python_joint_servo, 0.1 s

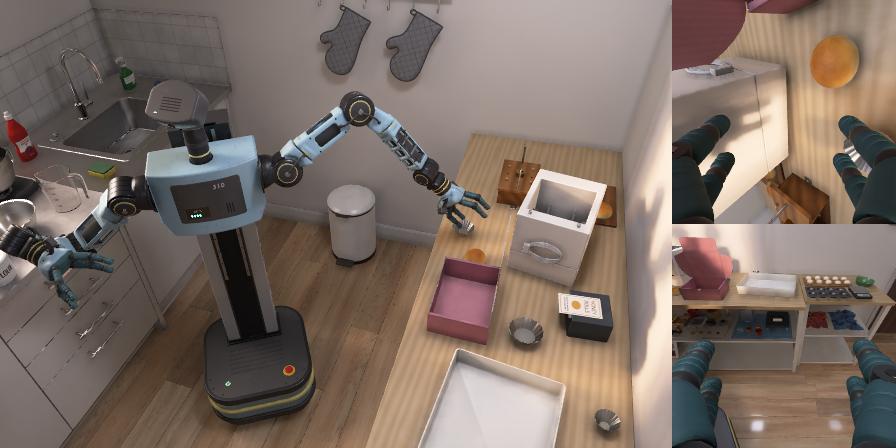R joints -12 44 54 128 -65 89 -125, 365 -306 363, 52 77 -37, 84 -55 4, 112, tips 19 -66 131, 19 66 131, -19 66 131, -19 -66 131. L joints 17 127 -90 92 127 7 8, 171 809 160, 33 63 -70, -52 -50 -69, 90, tips 19 53 131, 19 -53 131, -19 -53 131, -19 53 131. Torso joints 671. Base. Camera 1405 175 1306, -75 11 -65, 20 98 -7
right.servo_j([-0.215, 0.770, 0.945, 2.243, -1.126, 1.545, -2.184])
right.gripper.move(0.112)
right.move_thumb(0.019, -0.066, 0.131)
right.move_index(0.019, 0.066, 0.131)
right.move_middle(-0.019, 0.066, 0.131)
right.move_ring(-0.019, -0.066, 0.131)
left.servo_j([0.302, 2.222, -1.567, 1.608, 2.211, 0.127, 0.142])
left.gripper.move(0.090)
left.move_thumb(0.019, 0.053, 0.131)
left.move_index(0.019, -0.053, 0.131)
left.move_middle(-0.019, -0.053, 0.131)
left.move_ring(-0.019, 0.053, 0.131)
torso.move(0.671)
base.move(0.000, 0.000, 0.000)

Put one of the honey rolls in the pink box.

right.servo_j([-0.215, 0.771, 0.946, 2.243, -1.127, 1.544, -2.182])
left.servo_j([0.592, 2.211, -1.656, 1.521, 2.354, -0.122, 0.541])
left.move_index(0.019, -0.054, 0.131)
left.move_ring(-0.019, 0.054, 0.131)
